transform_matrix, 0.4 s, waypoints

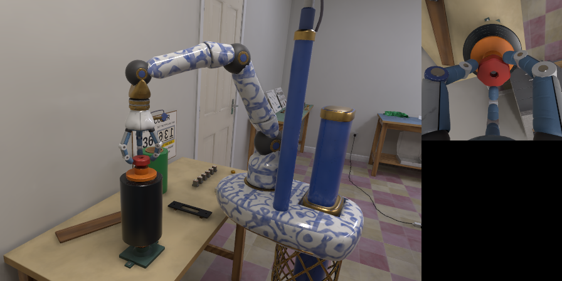R 320 408 352, -1 0 -100, -76 65 1, 55, tips 0 -32 146, 37 6 146, -30 21 146. Base. Camera -288 985 651, 50 -82 -28, -84 -54 6
matrix: -0.655 -0.756 -0.007 0.320 -0.756 0.655 0.002 0.408 0.003 0.006 -1.000 0.352; gripper: 0.055; thumb: 0.000 -0.032 0.146; index: 0.037 0.006 0.146; middle: -0.030 0.021 0.146
base: 0.000 0.000 0.000

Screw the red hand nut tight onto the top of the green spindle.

matrix: -0.644 -0.765 -0.007 0.319 -0.765 0.644 0.001 0.409 0.003 0.006 -1.000 0.406; gripper: 0.091; thumb: 0.000 -0.053 0.146; index: 0.046 0.026 0.146; middle: -0.046 0.028 0.146
